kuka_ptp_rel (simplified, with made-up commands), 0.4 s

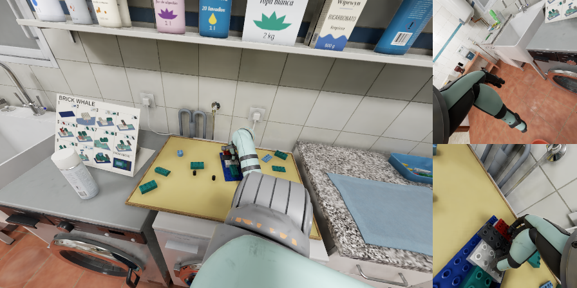R joints -3 26 62 103 52 -105 39, 213 -675 889, -3 5 -100, 51 -86 -6, 26, tips 13 12 91, 13 65 89, 5 36 62. L joints 76 55 -53 106 90 -105 97, 540 149 1095, 0 0 -100, -100 0 0, 81, tips 13 10 103, 18 -89 104, 3 -90 105. Torso joints 290. Base. Head -66 36. Camera 69 -80 1432, 28 -74 -61, -91 -41 7

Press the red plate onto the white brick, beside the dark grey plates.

R: PTP_REL {A1 -0.91, A2 -0.93, A3 -0.15, A4 -0.60, A5 -0.81, A6 2.48, A7 -1.40}
R: GRIP(25.9)
R: SET_index({index_x 0.6, index_y 0.5, index_z 1.3})
L: PTP_REL {A1 0.21, A2 -0.18, A3 -0.11, A4 -0.07, A5 0.09, A6 -0.21, A7 0.20}
